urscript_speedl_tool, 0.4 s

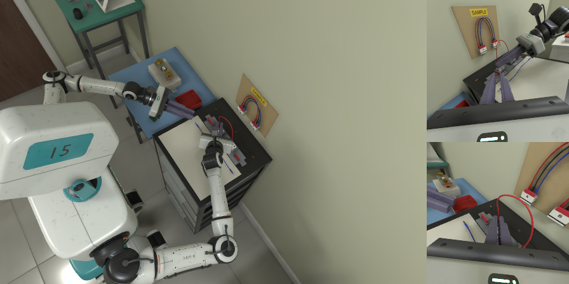R 117 1075 587, 16 50 85, 98 0 -18, 5. L -11 1046 619, 92 34 -18, -19 0 -98, 14. Base. Camera 1128, 8 90 42, 100 -8 0

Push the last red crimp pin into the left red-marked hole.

speedl(in_tool([-0.011, 0.000, 0.007, 0.01, -0.03, 0.01]), a=5) # right
rq_move(255) # right
speedl(in_tool([0.000, 0.000, 0.000, 0.00, 0.00, 0.00]), a=5) # left
rq_move(228) # left
set_base([0.000, 0.000, 0.000])
